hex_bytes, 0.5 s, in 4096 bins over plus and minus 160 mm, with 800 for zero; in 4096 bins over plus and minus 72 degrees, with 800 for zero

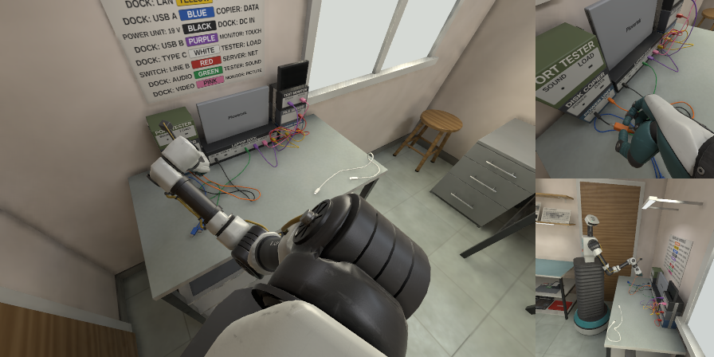R -282 543 515, -61 78 12, 57 33 75, 2, tips 18 35 107, 19 57 108, 6 46 63, -10 43 56, -22 42 51. Base. Head -56 48. Camera 1496, 1 75 66, 100 -1 0

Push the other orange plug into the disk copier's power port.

A878FBB467968549E9FFF800800800800800800800800800800800800800800800800800800800800
